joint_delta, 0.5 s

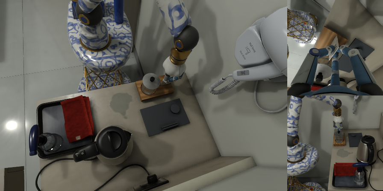R joints -56 18 -20 108 12 51 27, 396 288 88, 4 9 -100, 100 5 4, 0, tips 0 -8 146, 6 4 146, -5 4 146. Torso joints 472. Base. Camera 659 6 673, -33 23 -92, 26 95 14

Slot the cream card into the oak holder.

R501502501503501495499512t500516490i480489485m521487484 B500500500
